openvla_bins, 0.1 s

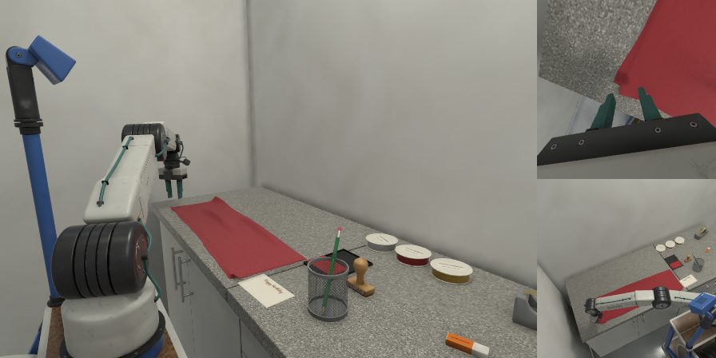R -404 70 1406, 4 98 20, 95 3 -32, 40. Camera 402, -3 -98 -20

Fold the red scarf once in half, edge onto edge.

127 129 128 128 128 128 93
